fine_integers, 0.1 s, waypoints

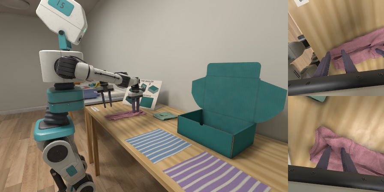R 557 11 29, 0 0 -100, -97 -23 0, 34. L 346 101 88, 9 -10 -99, 97 -21 11, 38. Base. Camera -30 -1043 405, 53 83 -20, 84 -54 0
55675,1150,2883,24597,-19513,34,3396,34570,10073,8756,23493,18808,67,3790,0,0,0

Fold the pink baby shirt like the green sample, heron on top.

55773,1312,2288,24650,-19565,19,3396,34568,10068,8759,23493,18811,66,3790,44,0,0
